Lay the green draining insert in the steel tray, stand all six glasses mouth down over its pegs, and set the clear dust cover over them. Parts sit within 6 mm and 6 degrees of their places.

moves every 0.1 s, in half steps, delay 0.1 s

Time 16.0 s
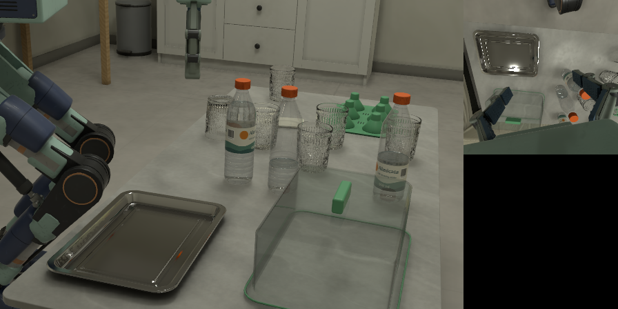C521 R486567529501600499495501600138e423443559

hold
B505500500
B517500500
B529499500
B531499500
B519500500
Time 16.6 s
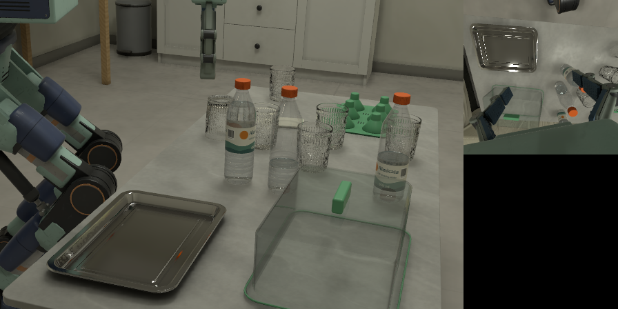C521 R496568530501600499495501600138e433443559

hold
hold
hold
hold
hold
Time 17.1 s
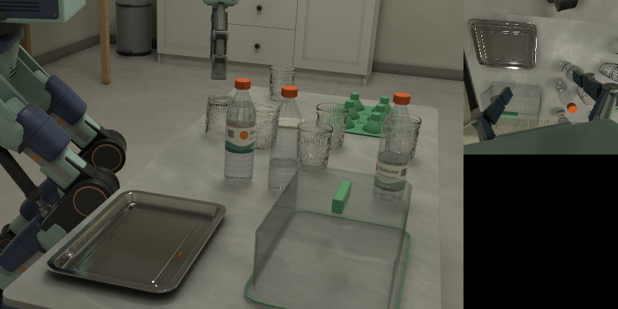C521 R497567530501600499495501600138e434443559

hold
R500504500
R500516500e500516500
R500530500e500532500
R500542500e500542500
R500550500e504546498
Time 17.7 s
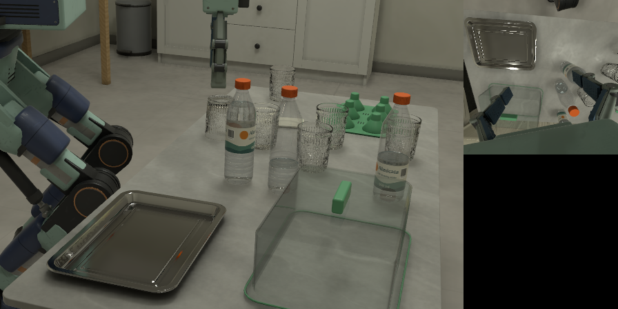C521 R497573530501600499495501600138e435449559

R500552500e504546498
R500546500e502544499
R500542500e500542500
R500540500e498540501
R500540500e500542500
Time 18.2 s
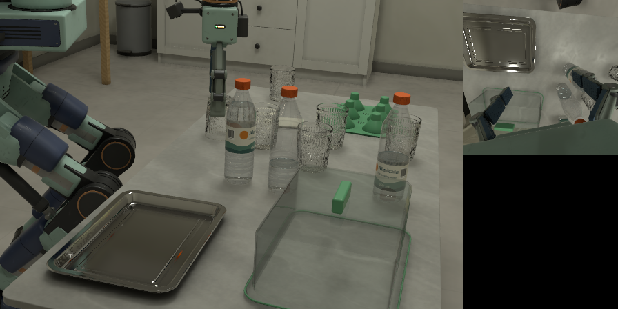C521 R497585530501600500495501600138e435459558

R500540500e500540500
R500540500e500540500
R500540500e500540500
R500532500e496536502
R500518500e495526504
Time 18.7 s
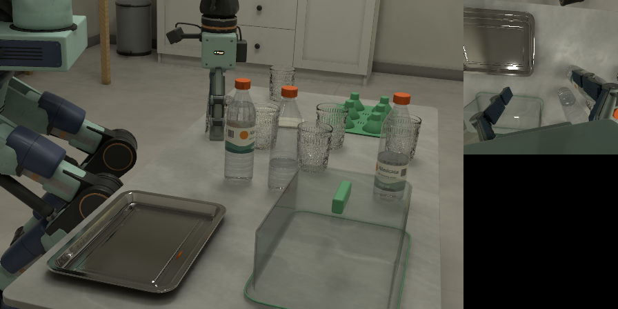C521 R497596530501600500495500600138e435470558

hold
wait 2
R500502500
hold
hold
R502500504500498500500
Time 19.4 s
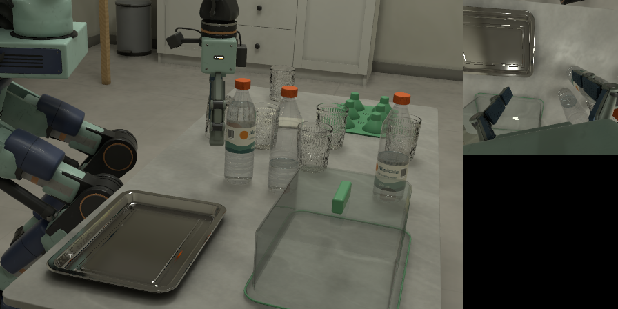C521 R497597530501600499495501600138e434473559

R506492517499490503497
R512478541498478505500
R522464565499462507493
R529454586498450510500
R535446603494442511494
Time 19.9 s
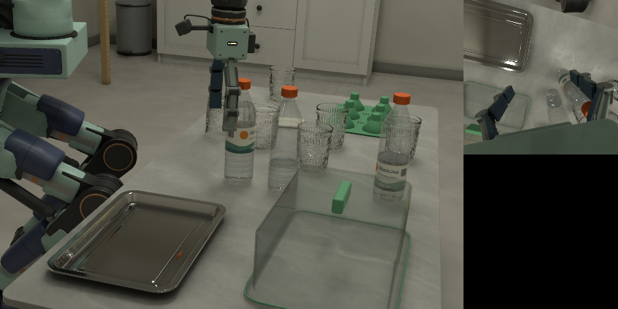C521 R501592540497600498474501597130e436471563

R536442609493438512500
R536446609494438511494
R540452609494438510500e522490543
R546468607493438508494e531500538
R555490607493436508500e546514536
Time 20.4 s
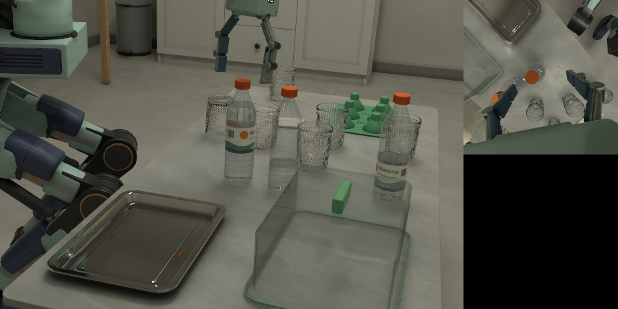C521 R511577570491599487425502566117e441465577

R563510605492436506493e556526535
R566520604491436504500e560532538
R566524604492436502493e561536540
R568526603491436500500
R568528603492436497493
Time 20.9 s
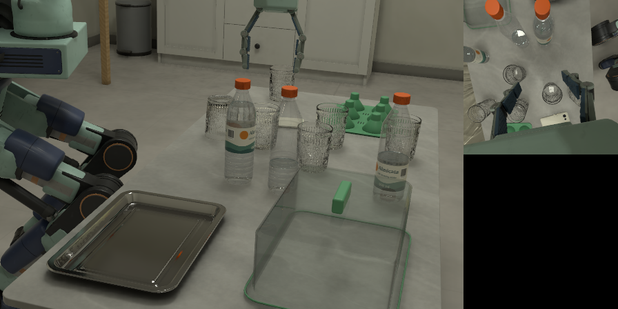C521 R531582602499596474400501504100e459474590

R569528605492436497500
R570528602492436497493
R570526602493436494500
R570526602492436493493
R571526604494434492500e533544542
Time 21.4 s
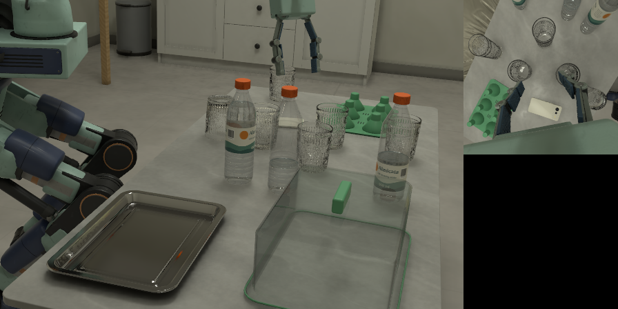C521 R548588627516594471412500452086e470483602

R567532601494434492493e530548537
R567534595496434491500
R566540597497434488494
R564542594497436488500
R563544592499434487495
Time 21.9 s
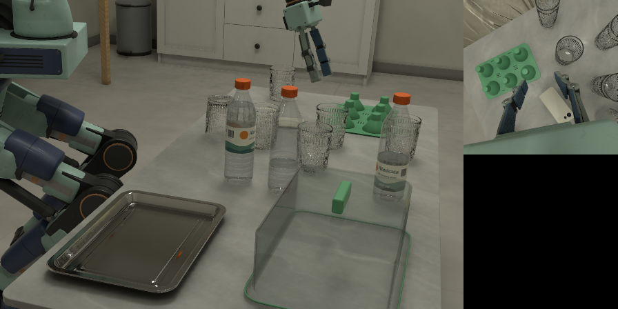C521 R567599657539590484462500407070e479500616

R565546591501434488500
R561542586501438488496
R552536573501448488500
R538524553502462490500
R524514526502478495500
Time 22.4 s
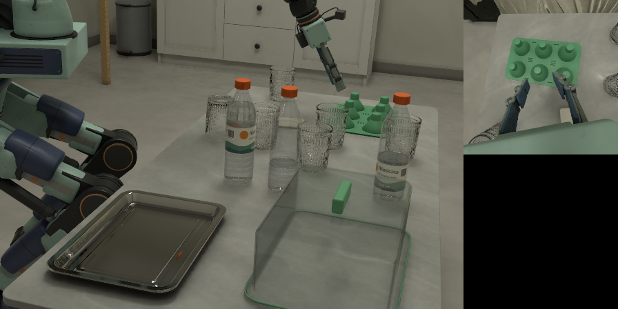C521 R580608677549587504510500400060e483514621

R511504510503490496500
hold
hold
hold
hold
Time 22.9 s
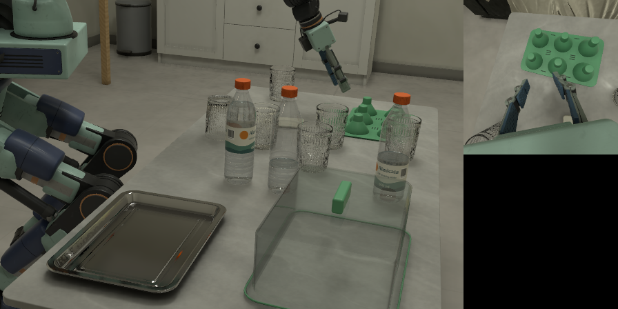C521 R583610679550586509517500401060e484517622

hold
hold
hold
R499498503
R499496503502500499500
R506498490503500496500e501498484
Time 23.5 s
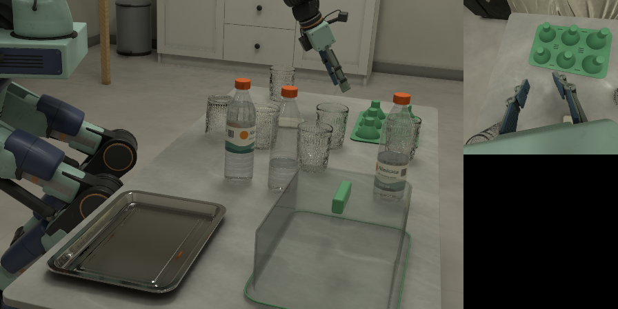C521 R582609680550586509517501401060e484517622

R516502468501498493500e502498471
R526508443502496486500e501492455
R535508428504496480500
R535506428505496482500
R527504445503496488500
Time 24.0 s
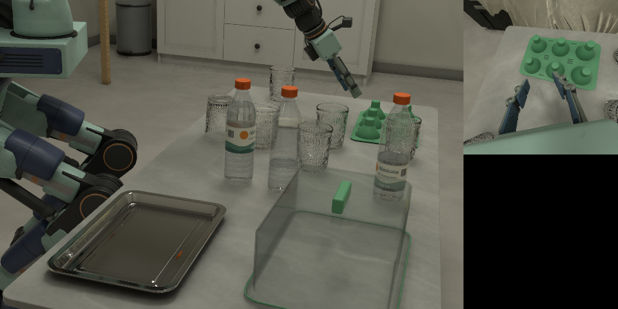C521 R590611665561578513520501402060e484515611

R516502468501498493500
R507502486500498496500
hold
hold
hold
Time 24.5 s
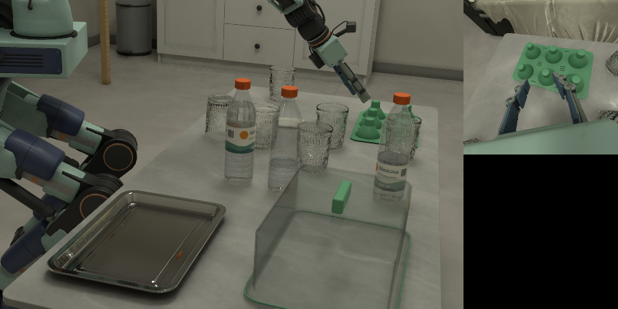C521 R592611660564576515521501402060e484515608

R504502500
R509506500
R521524503
R535540508
R537548509
R534540506501502497460
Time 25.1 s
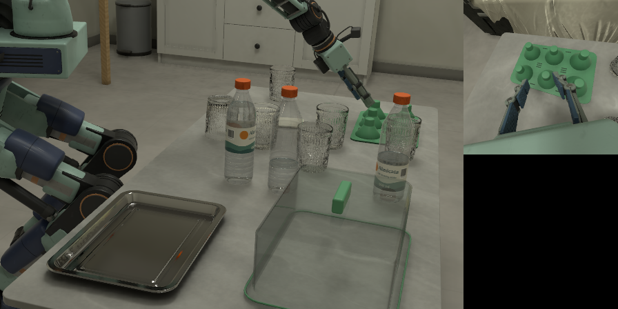C521 R597617661563576514521501402060e486527612

R521526503501502497460
R510512502500500500460
R504504503500498500465
hold
hold
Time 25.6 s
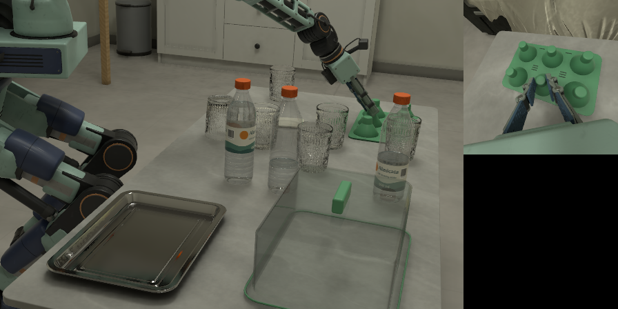C521 R601622662564576514521501402025e486533615

hold
hold
hold
R500496500
R500486500500502500500
R498462496500504500500
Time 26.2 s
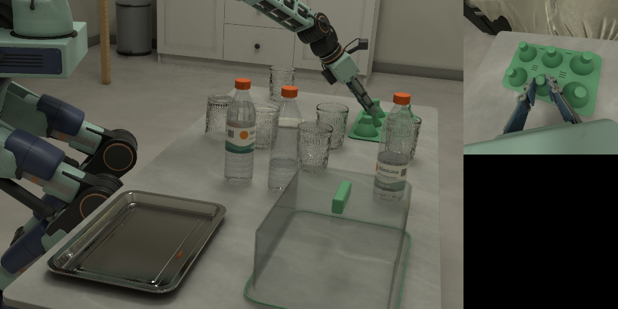C521 R601622662564576515521501402024e486532614

R493438490499506498500e497446484
R483420473500516500500e492422479
R471410458500528500500e483400482
R465404448500534500500
R461404445501536502500
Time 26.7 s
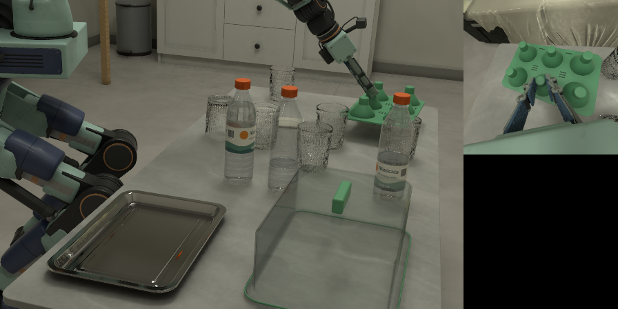C521 R596603655565576504505501400024e483510610

R460404439499538503500
R461406441499536503500
R462404443499536503500e465432492
R462404443499538503500e466440494
R461406445500538500500e465444496
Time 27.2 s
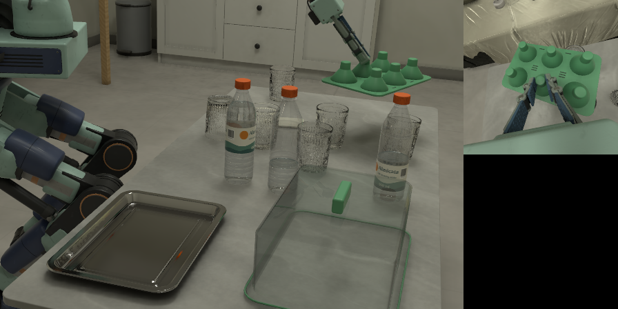C521 R587580641562577485475502403024e475492608

R463404445500536500500
R463404445500536500500
R462406443501538502500
R459418437499538503500
R457438432498538501500
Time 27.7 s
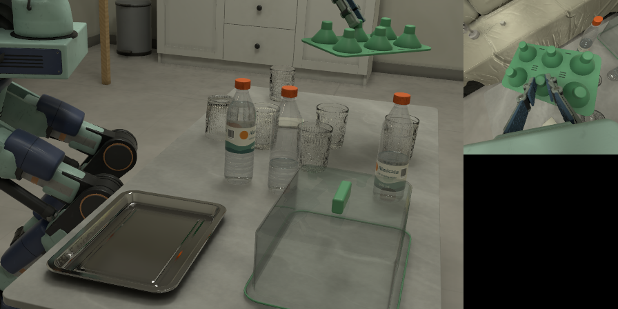C521 R576554626553577466443503418024e466478607

R451470419497538499500
R447500406500540500500e483482477
R446518399500540500500e488490470
R446520399498540501500
R444518400498540501500
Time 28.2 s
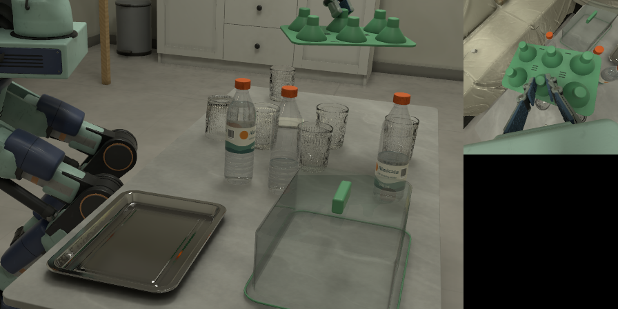C521 R563548604538578449418503443024e460472603

R444520400501540502500
R447520401500540500500
R450518408498536501500
R467510445498522501500
R489502481498508501500
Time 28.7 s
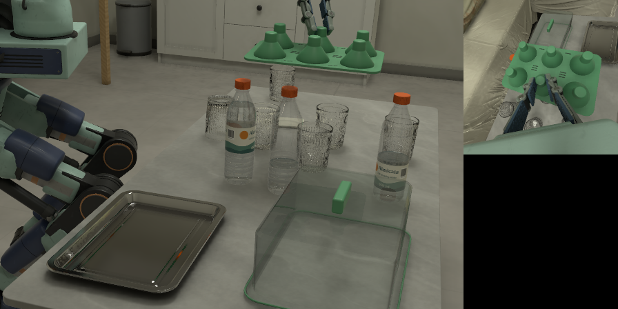C521 R547554575515578439402502479024e457470596

hold
R501500502
R497500493500502500500
R478506457500516500500
R455516419498532501500e500508471
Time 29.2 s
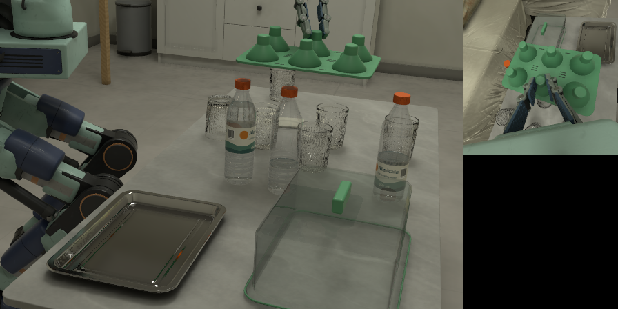C521 R546555573513578439402502482024e457470595

R446520399500540500500
R446520399500540500500
R444520400498538501500
R445520402498538501500
R445520402498540501500
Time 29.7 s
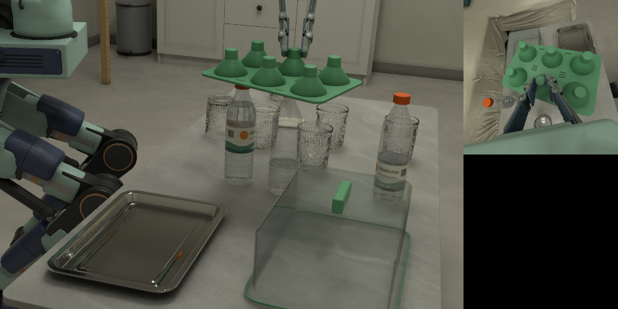C521 R531561546490578438402502518024e457474586

R445524402498540501500
R444538414498538501500e507532455
R440550424498538501500
R436564431498540501500
R435570438498540501500
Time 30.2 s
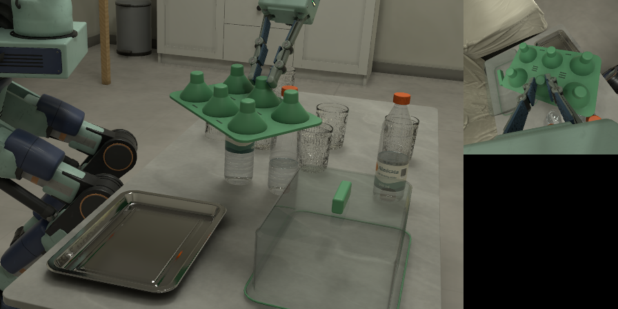C521 R517569524470578445414502550024e459481576

R435574438498538501500
R436572439498538501500
R435572438498538501500
R435572438500538500500
R433574438500540500500
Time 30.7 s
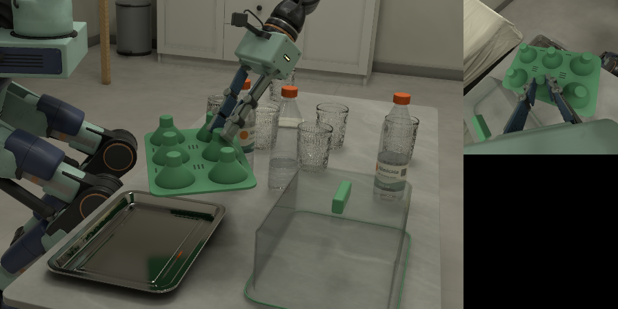C521 R497591505450577462441502581024e461499561

R434572440498540501500
R439568440498536501500
R444562447498532501500
R463540464498520501500
R484518485500508500500
